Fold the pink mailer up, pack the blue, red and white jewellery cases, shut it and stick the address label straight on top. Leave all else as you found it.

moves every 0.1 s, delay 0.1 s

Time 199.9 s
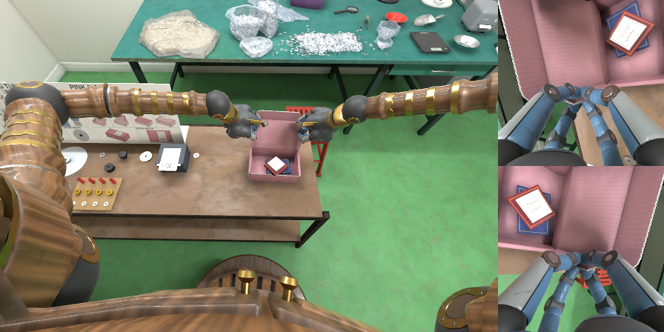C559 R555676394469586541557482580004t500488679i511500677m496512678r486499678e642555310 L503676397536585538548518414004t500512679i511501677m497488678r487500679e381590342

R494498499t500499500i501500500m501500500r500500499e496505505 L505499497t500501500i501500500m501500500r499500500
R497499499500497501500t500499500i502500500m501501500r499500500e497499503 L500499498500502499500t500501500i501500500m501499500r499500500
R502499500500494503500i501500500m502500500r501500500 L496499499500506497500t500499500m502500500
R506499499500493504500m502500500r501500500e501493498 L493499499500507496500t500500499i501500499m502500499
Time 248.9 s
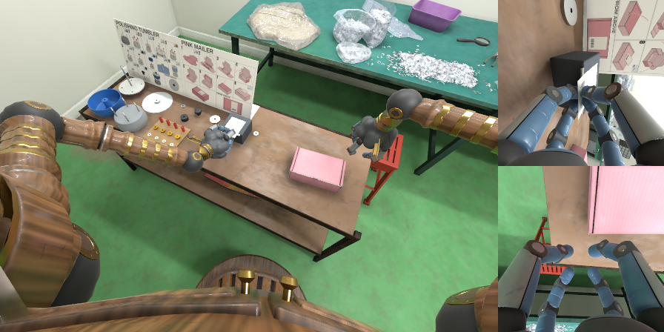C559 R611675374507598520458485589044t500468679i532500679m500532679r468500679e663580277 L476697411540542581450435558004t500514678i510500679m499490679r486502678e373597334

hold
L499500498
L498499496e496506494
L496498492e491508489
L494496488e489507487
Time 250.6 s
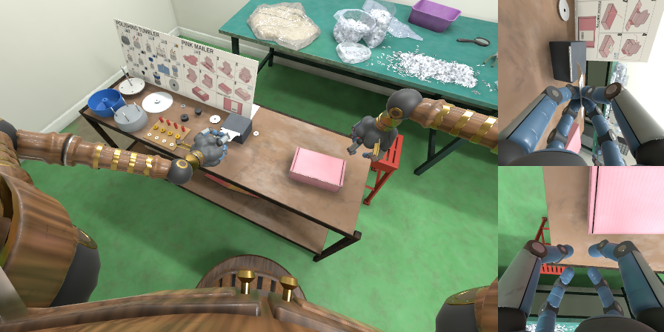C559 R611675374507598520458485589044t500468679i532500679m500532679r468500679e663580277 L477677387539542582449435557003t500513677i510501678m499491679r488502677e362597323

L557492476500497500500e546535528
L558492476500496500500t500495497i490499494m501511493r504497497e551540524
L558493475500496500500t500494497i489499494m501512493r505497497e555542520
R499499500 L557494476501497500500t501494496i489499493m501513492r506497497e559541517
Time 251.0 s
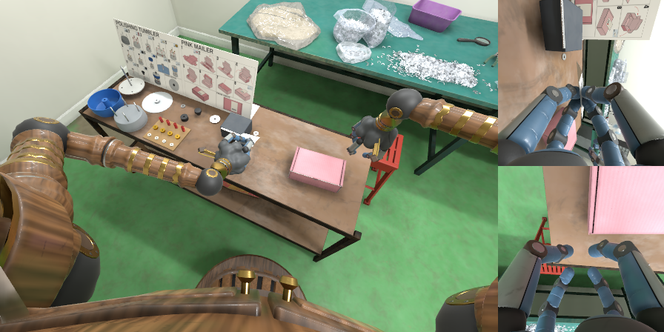C559 R611675374507598520458485589044t500468679i532500679m500532679r468500679e663580277 L505673376534543584446436554003t500513677i510500678m498490679r488502677e383614333

R497500501499500500500 L558496478501497500500t501496498i492500496m502510495r502497499e561540513
R495500503497500501500 L559498481e563536509
R492501505496500502500 L559502484e563530505
R490502507495500502500 L559505487t501495497i491500494m501511493r504497498e563526502
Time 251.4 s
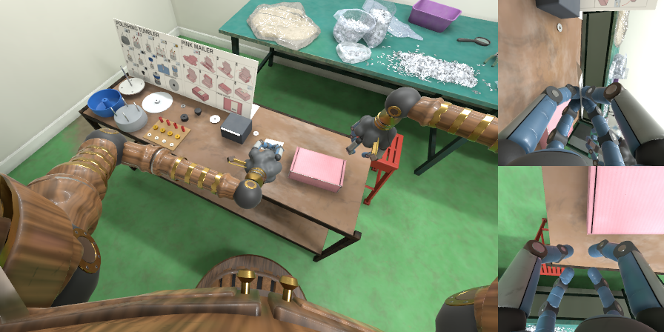C559 R609676376506599516458488590044t500468679i532500679m500532679r468500679e661580280 L531673367531543585445435553003t500513678i510500679m499490679r487502677e410629337

R488502509494500502500 L559506489501500499500i491500495m501510494r503497499e562522500
R487503509494500502500 L559507490i490499494m502511493r504497498e561518497
R488503509494500502500 L560507490t501494497i489500494m502513493r505497498e561514495
R488503509494500502500 L560507490t501493496i488500493m501513492r506497497e560510493
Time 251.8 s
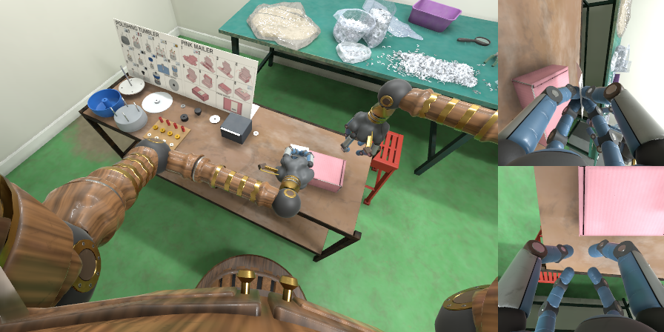C559 R604678380502600507458495591044t500468679i532500679m500532679r468500679e656581289 L557676363530542585444435552003t500513677i510500678m499490679r487502677e438638336

R489502507495500502500 L553506491t501493496e552506493
R491501505496500501500 L540505493500501499500t501494496
R494500503 L525502496t501494496
R496499501499500500500 L510499499
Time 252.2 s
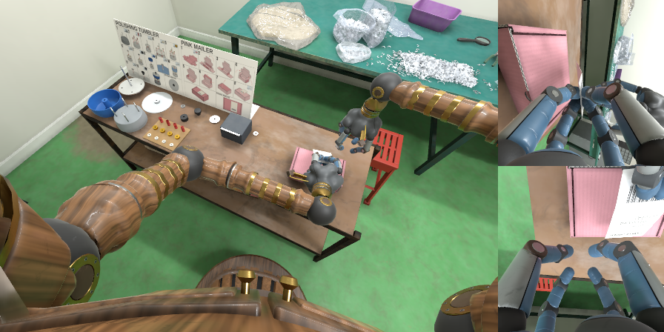C559 R600679382500600500458500591044t500468679i532500679m500532679r468500679e652583295 L574679360530542585444435552003t500513677i510500678m498490679r488502677e456640333

Lt501495497i490500494m502511493r504497498
Lt501496498i492500495m502510495r502497499
Lt501496498
Lt501496498
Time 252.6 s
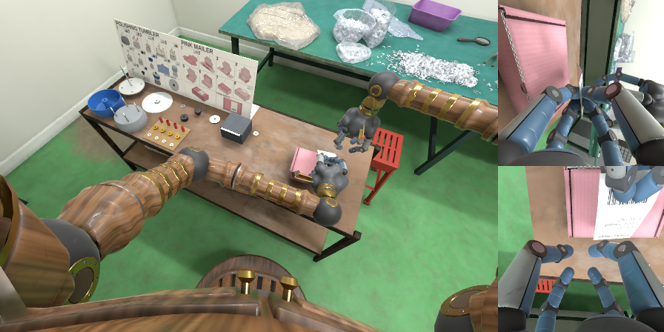C559 R600679382500600500458500591044t500468679i532500679m500532679r468500679e652583295 L576679360531542585444435552003t500513677i510500678m499490679r487502677e456640333

Lt501496498
L498499500
hold
hold
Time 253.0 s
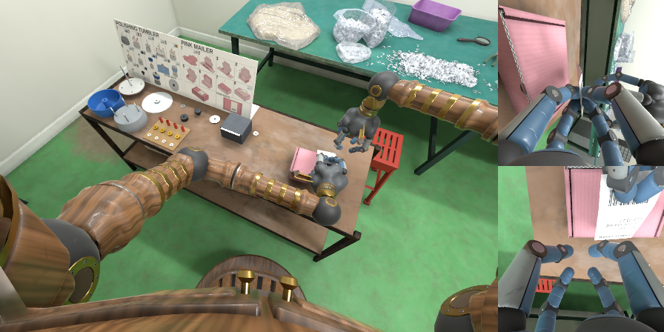C559 R600679382500600500458500591044t500468679i532500679m500532679r468500679e652583295 L576679360531542585444435552003t500513677i510500678m499490679r487502677e455640333

hold
R496500499503500499500 L499502499
R493501498506500498500 L499505499500502500500
R487501496509500497500 L498509500500504500500
R484502496512500496500 L498511500500504500500
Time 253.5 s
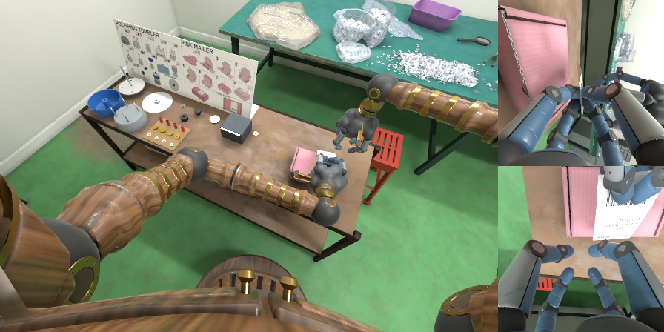C559 R598679382502600506458496591044t500468679i532500679m500532679r468500679e653583293 L576681360533542584446435553003t500513677i510500678m499490679r487502677e454640333

R485502496511500496500 L498510500500503500500
R489500497507500497500e500500500 L498507499500503500500
R495500498503500499500
hold
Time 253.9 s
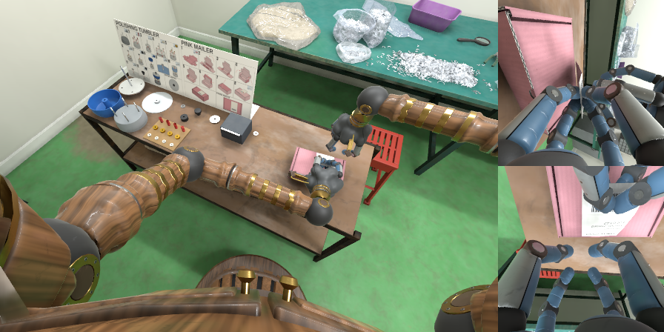C559 R593680382507598519458486590044t500468679i532500679m500532679r468500679e654584292 L575685360537542583448435556003t500513677i510501678m499490679r487502677e451640333

hold
hold
hold
R495501500 L499501499
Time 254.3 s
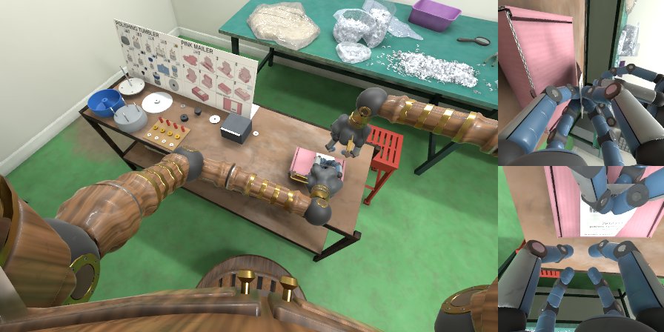C559 R593680381507598519458485589044t500468679i532500679m500532679r468500679e654584292 L575685360537542583448435556003t500513677i510501678m499490679r487502677e451640333

R491503501 L499503499
R487507502 L499505498
R484509502 L499507497
R484510501 L498507496
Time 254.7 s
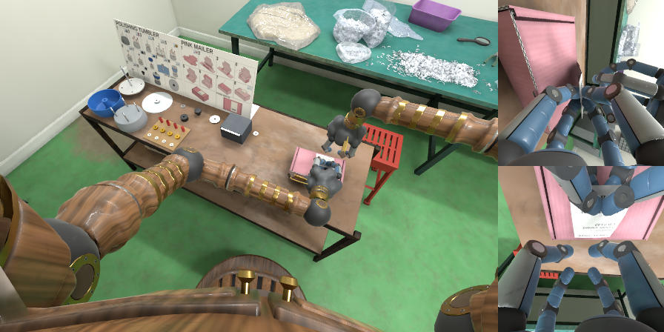C559 R587684383507598519458486590044t500468679i532500679m500532679r468500679e651587295 L575688359537542583448435556003t500513677i510501678m499490679r487502677e452641333

R486510500 L498507496
R490511499 L498507496
R494512499 L498507496
R497512499e496506503 L498506496
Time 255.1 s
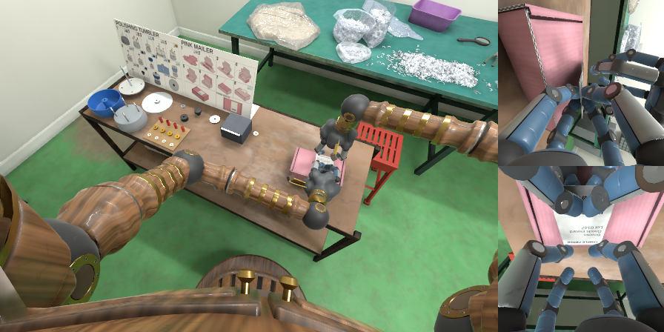C559 R584689383507598519458486590044t500468679i532500679m500532679r468500679e649591297 L575691358537542583448435556003t500513677i510501678m499490679r487502677e451642331

R499511499 L498506496
R499510500 L498505497
R499509499 L499503498
R499507499 L499501499
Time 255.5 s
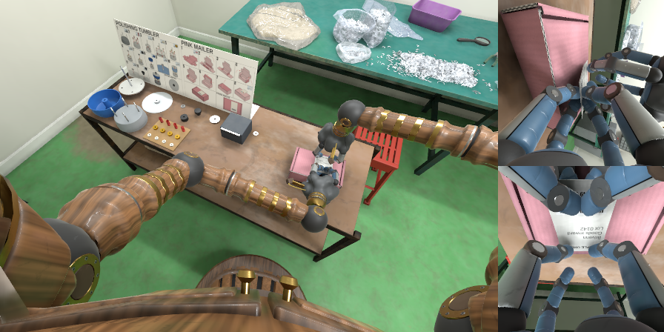C559 R584694383507598519458486590043t500469679i532500679m500532679r468500679e648593298 L575693357537542583448435556003t500513678i510501678m499490679r487502677e451643330

R499505499t500499500 Li494500497m501507496r501498500
R499504500 Lt500499500i498500499m500503499r500499500
R499504500501500500500i501500500 Lt500501500i501500500m500499500r499500500
Rt500498501 Lt500501500i501500500
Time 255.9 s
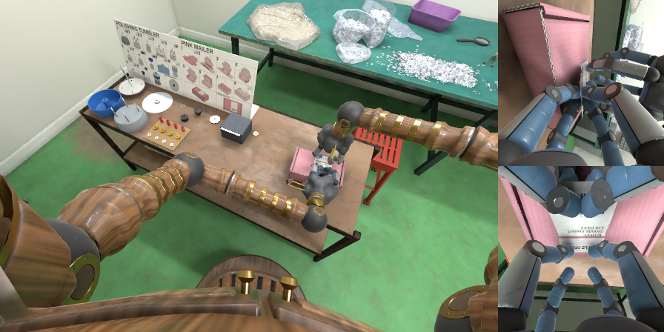C559 R584694383507598519458486589043t500470678i531500678m500532679r468500679e648593298 L575694357537542583448435556005t500514678i511501679m499490680r486502678e452643331

Lt500502499i501500499m500498499r498500499
Rt500497502 Lt500503500i502500500m500497500r497500500
Ri502500501 Lt500505500i506500499m500493499r495500500
Lt500504501i508500500m500489500r496499501
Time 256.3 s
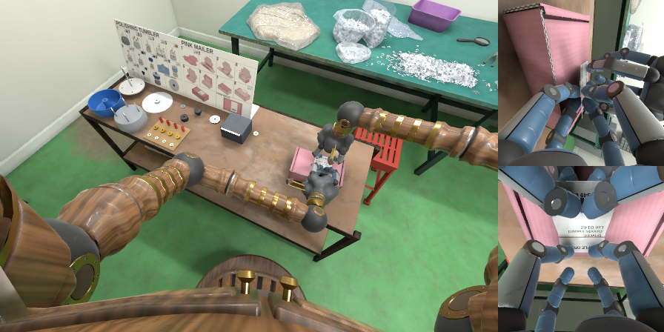C559 R584694383507598519458486590043t500470678i531500678m500532679r468500679e647593298 L575693358537542583448435556013t500518678i515500678m500486678r483502677e452643331

Rt500496502 Lt500502501i508500500m500489499
Li508500501m500490501r499499501
Ri502500502 Li508500501m501490502r499499501
Rt500495502 Li508500502
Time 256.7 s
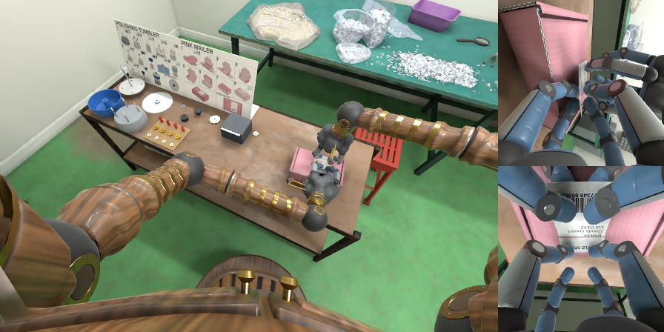C559 R584694383507598519458486590043t500470678i531500678m500532679r468500679e647593298 L575693358537542583448435556017t500519679i517500677m499483676r481500678e452643331

Lm502490504
Li507499503
Li507498503m504491505
Rt500495503i503501502 Li507498504
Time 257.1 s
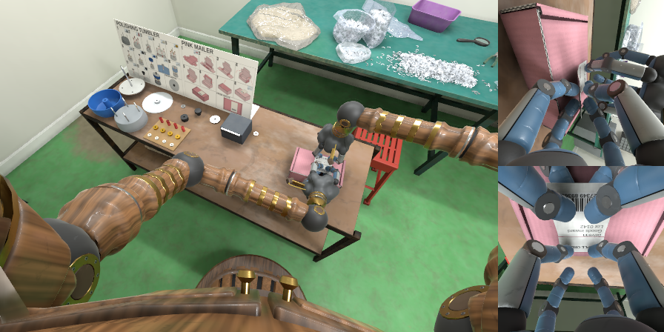C559 R584694383507598519458486589043t500469678i531499679m500532679r468500679e648593298 L575693358537542583448436556020t500520679i519501677m498480677r480500679e452643331

L498502495m505492505
L496501491
Ri504501501 L494501486i505497502
L492500480i504497502m506495502
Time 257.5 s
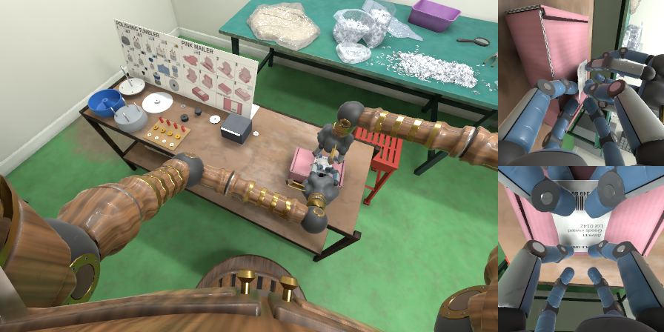C559 R584694383507598519458486589043t500469679i531500679m500532679r468500679e648593298 L574692355537542583448436556024t500520679i523501680m500476681r480500679e451644330

R499505498 L490498476i502497501m503498501e499504496
R498505495t500494502i504501501 L489495471i496500499m502500500
R496505491 L487492464i495501498m500503499
R494505487 L485490463i495501498m498505498
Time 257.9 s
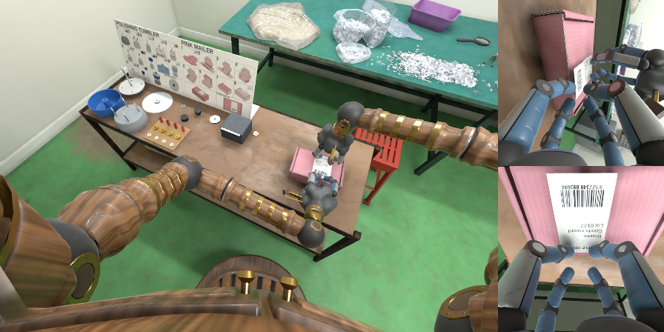C559 R584694382507598519458486589042t500470678i531502678m500532679r468500679e648594297 L569691342537542582448436557025t500520679i522499680m503475681r480500679e450646328

R492504482t500492503 L486489464m497505498
R492504479i505498502e503503494 L487489466
R491504476t500491504e504502493 L489489470
R490504473i505497502 L490489474
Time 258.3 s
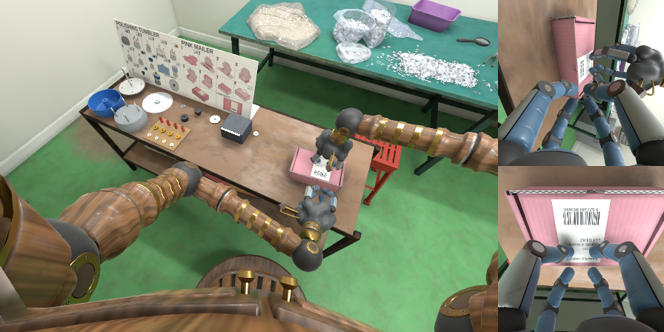C559 R580695373507598520458485589043t500469678i532501679m500532679r468500679e650594295 L563686326538542582448436557020t500520679i520499679m500480679r480500679e450649324

R489504471 L491489476
R490504472t500491503 L491489477e500511488
R492504477i503498501 L493492481e497513485
R493504483 L494494487e496511487
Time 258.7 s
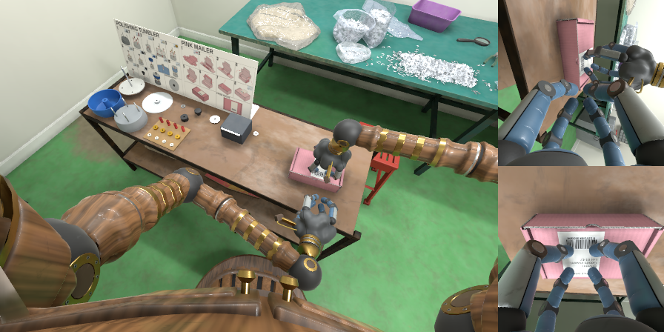C559 R576695363507598520458485589044t500468679i533500679m500532679r468500679e652596291 L560682317537543583448436556020t500520679i520499679m500480679r480500679e449653320

R496504490 L497496493e498506493
Ri502499501
hold
Ri502499501 L499500500
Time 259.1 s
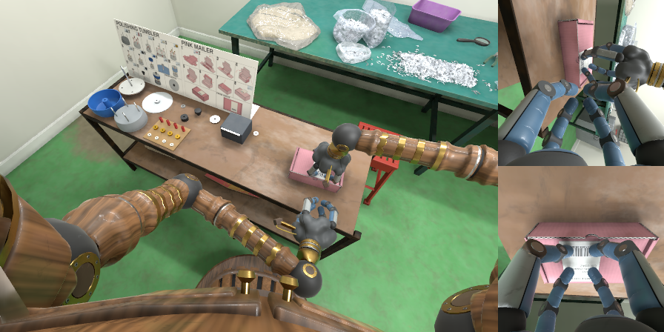C559 R576695362507598519457485589044t500468679i533500679m500532679r468500679e652596290 L560681316537542583448435556020t500520679i520499679m500480679r480500679e449655318

hold
Ri501499501
R499499498
R499491498
R504481498t500488502i505500500m500506500r494500500 L498499500t500506500i505501500m500495500r494500500
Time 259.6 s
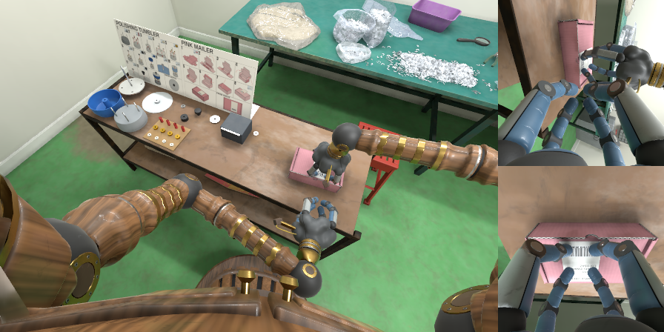C559 R576692361507598519458485589051t500461681i534499680m500532679r468500679e652595290 L559681316537542583448435556021t500520679i520499679m500480679r480500679e449655318

R511471496500500503500t500495499i506501499m500508500r492500500e513481487 L495498500t500511500i511501500m500489500r489500500e492503496
R523471491500499507500t500500498e523479469 L491497501t500514500i514500500m500486500r486500500e485506492
R539477487499499511500t500504498e530483446 L486495503e481504495
R551483483498499515500e530488432 L482494505
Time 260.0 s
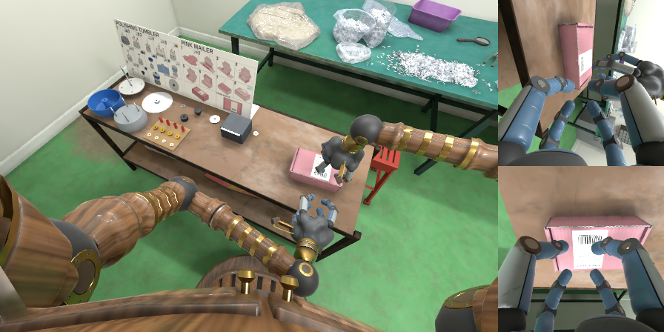C559 R586682358498598519458482589061t500459680i539500679m500539679r461500679e662587276 L556680317537542583448435556046t500533679i532500679m500467679r468500678e444656316

R557484482498498517500e525490428 L480494506
R558485482499498517500e518494430 L479494507
R558485482499499517500 L479494507
R553486484498499516500 L481494506
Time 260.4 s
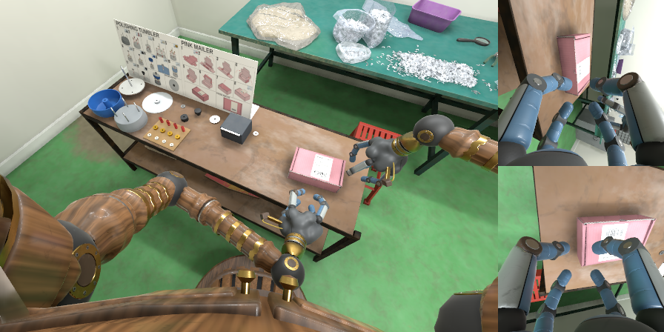C559 R613675349470594516463473589060t500460679i540500679m500540679r460500679e670584246 L546677321538542583448435556050t500535679i534500679m500465679r466500679e435653321

R541490487499499513500 L485495504
R525494491499499508500 L490497503
R510497496
hold
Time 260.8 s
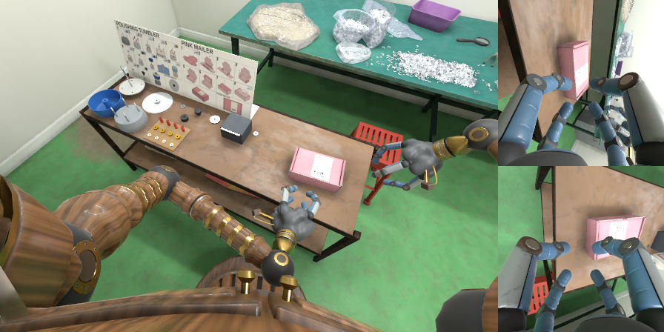C559 R622673346460590515464470588060t500460679i540500679m500540679r460500679e670587236 L543676322537542583448435556050t500535679i534500679m500465679r466500679e431651323

hold
R499499499 L499499499
hold
L499499498
hold
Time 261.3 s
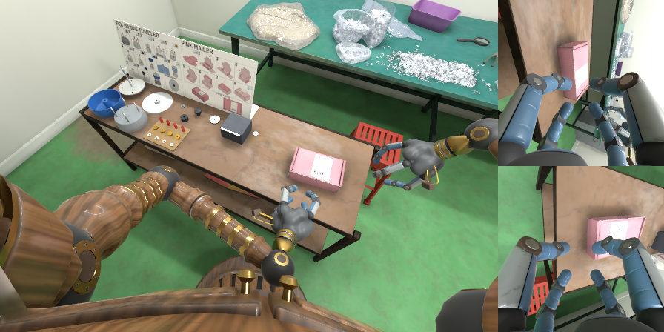C559 R622673346460591514464470589060t500460679i540500679m500540679r460500679e670587236 L543676322537542583448435556050t500535679i534500679m500465679r466500679e432651323

hold
hold
hold
hold
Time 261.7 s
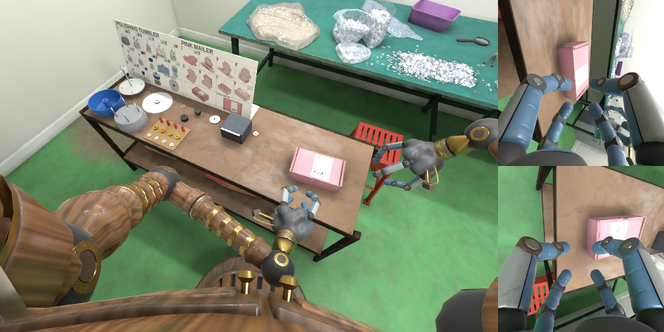C559 R622673346460591514464470589060t500460679i540500679m500540679r460500679e670587236 L543676322537542583448435556050t500535679i534500679m500465679r466500679e432651323

hold
hold
hold
hold
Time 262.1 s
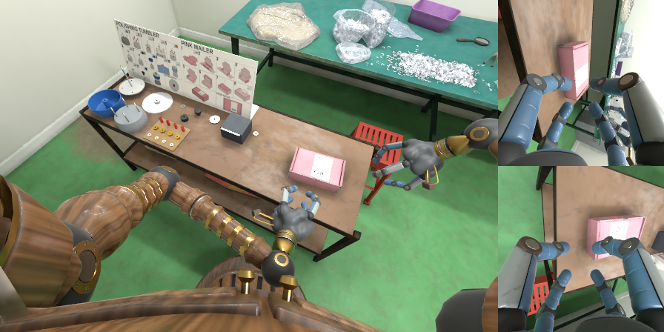C559 R622673346460591514464470589060t500460679i540500679m500540679r460500679e670587236 L543676322537542583448435556050t500535679i534500679m500465679r466500679e432651323

done
